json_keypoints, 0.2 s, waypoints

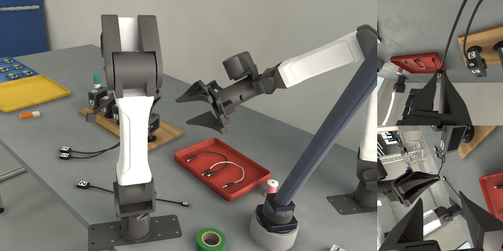R 324 138 157, -6 90 -44, 3 -44 -90, 75. L 322 252 116, 2 -57 -82, 100 0 2, 10. Camera -471 347 563, 84 -24 -48, -23 -97 7
{"right": {"points": [330.7, 30.3, 209.9, 322.5, 158.7, 200.0, 325.6, 117.2, 114.6]}, "left": {"points": [319.1, 320.9, 214.1, 336.5, 252.0, 116.3, 306.5, 251.8, 115.6]}}

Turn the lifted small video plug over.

{"right": {"points": [327.3, 59.5, 196.0, 319.1, 187.9, 186.1, 321.9, 146.4, 100.7]}, "left": {"points": [316.3, 323.0, 226.0, 331.4, 247.6, 133.3, 311.4, 246.5, 133.1]}}
